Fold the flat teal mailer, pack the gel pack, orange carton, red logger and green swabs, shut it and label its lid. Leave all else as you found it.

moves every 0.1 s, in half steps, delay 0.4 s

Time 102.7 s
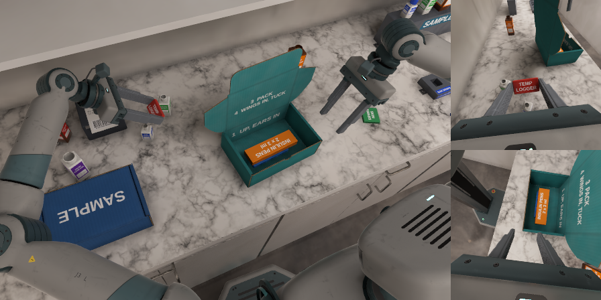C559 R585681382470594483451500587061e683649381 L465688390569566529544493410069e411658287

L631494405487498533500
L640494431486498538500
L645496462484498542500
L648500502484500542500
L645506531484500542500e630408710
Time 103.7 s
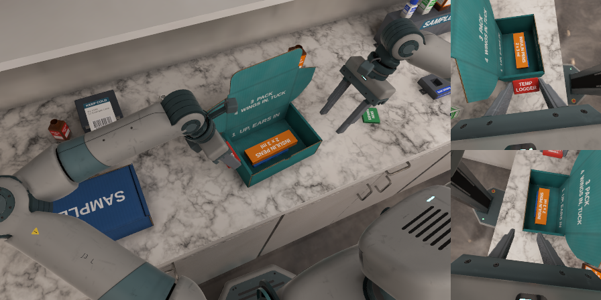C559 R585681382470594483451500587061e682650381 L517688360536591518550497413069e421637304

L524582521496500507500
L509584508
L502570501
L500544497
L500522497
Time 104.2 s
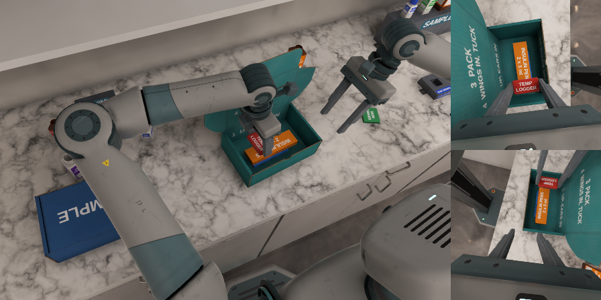C559 R585681382470594483451500587061e682650381 L537695372516598509550499414069e448629332

hold
hold
hold
hold
hold
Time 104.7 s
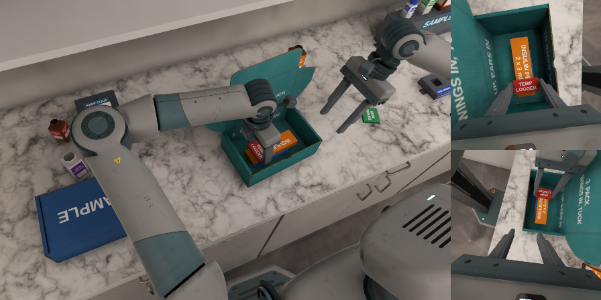C559 R585681382470594483451500587061e682650381 L538708374515598508550500413069e449636335

hold
L497498497
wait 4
R538518523500512500540 L500498497500500500514
R578538550500524500540 L500492497
R612556572500534500536 L500460497e501474496
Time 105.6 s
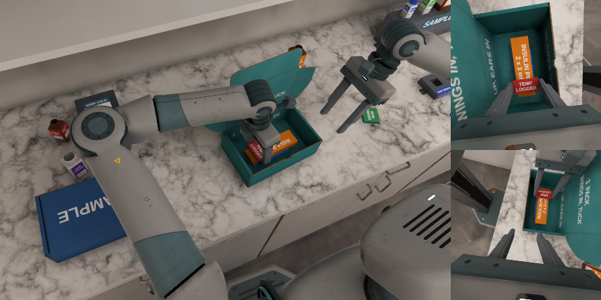C559 R585681382470594483451500587061e682650381 L538708374515598508550500413069e449637335

R626560578500536500500 L498424496e499452489
R627562579501538498500 L489402491e493440481
R626562578501538498500 L477402480503500500500
R624562580501538498500 L455418463
R626562581501538498500 L433436446504500501500
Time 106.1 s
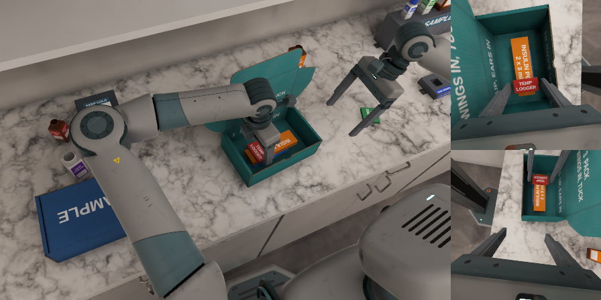C559 R597687391468594487463500593105e691653375 L538705374515599508550499413083e449636335

R627560579501538498500 L406450431
R620556576501536498500 L383458421e404490397
R587540552503526497500 L365460417497500500500e396498379
R547522528 L364464418e402504375
R516506509 L398474440496500499500
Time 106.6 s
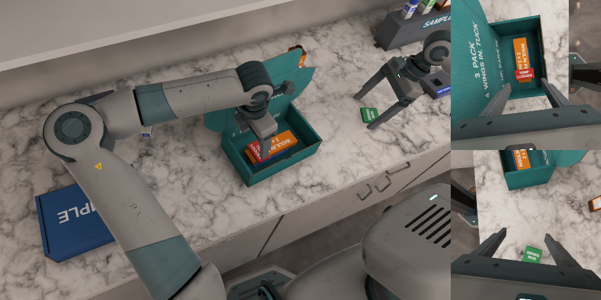C559 R623700407465594495488501599105e708656358 L530688368515598510550501414083e444625328

L442486466
hold
hold
hold
hold
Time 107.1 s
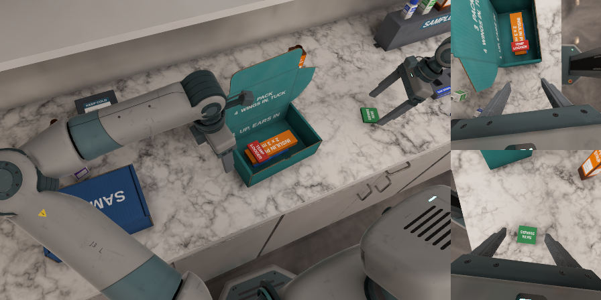C559 R636707416466594501502500600105e713657351 L507681353516598510550501414083e424624305

hold
hold
R497496497
R497496497
hold
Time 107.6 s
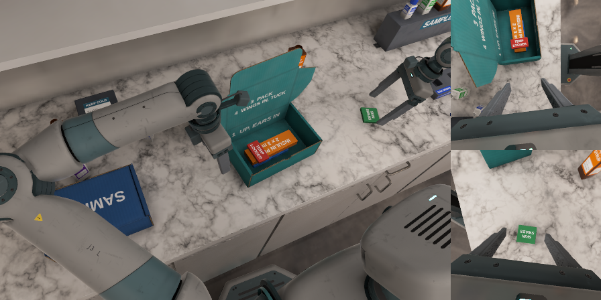C559 R636707416466594501502500600105e713657351 L505681353515598509550500414083e423625303

R497496497
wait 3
R497518500
R497536503
R497552503
R499554504
R499540502
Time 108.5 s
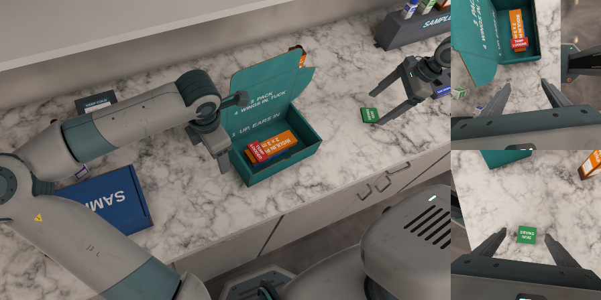C559 R636707416466594501502500600105e713657351 L505681353515598509550500414083e423625303

R499520502502500501500
hold
hold
hold
hold
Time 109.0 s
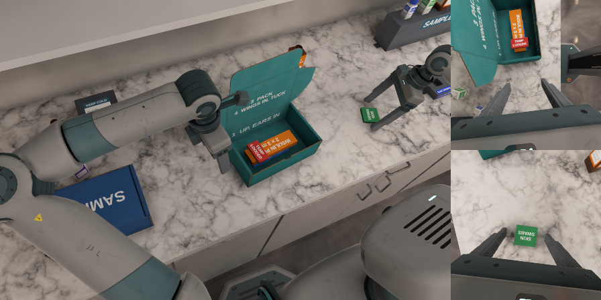C559 R636716417466594501502500600105e713658351 L505681353515598509550500414083e423625303

hold
hold
R501498498
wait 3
R498498499500500500460
R498498499500500500460
R498498499500500500460
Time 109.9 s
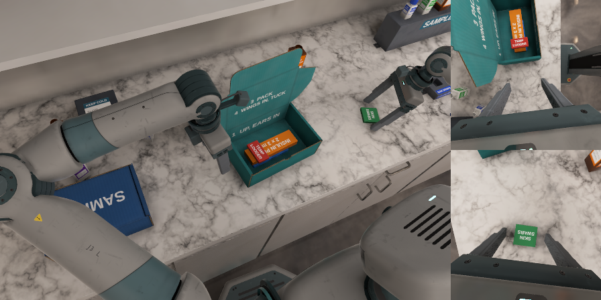C559 R636717418466594501502500600105e713659351 L505681353515598509550500414083e423625303

R500498497500500500489
R500494497
R500482497
R497468497
R497458497
R498456496
